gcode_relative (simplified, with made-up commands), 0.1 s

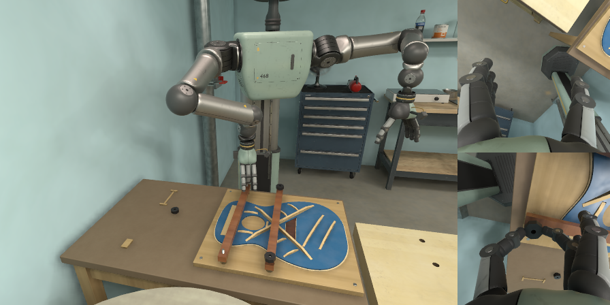R 239 -153 93, 0 -1 -100, 99 -11 0, 25, tips 0 -23 144, 23 78 145, 0 20 146, -23 79 145. L 371 415 276, -1 1 -100, 0 -100 -1, 126, tips 0 76 145, 23 -74 147, 0 -74 147, -23 -74 147. Base. Camera 1226 -391 670, -90 15 -41, 17 98 -3

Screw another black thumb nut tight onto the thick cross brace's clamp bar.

T1 G91 G1 X-0.1 Y-0.3 Z0.0 A0.0 B0.0 C0.4 S10.1
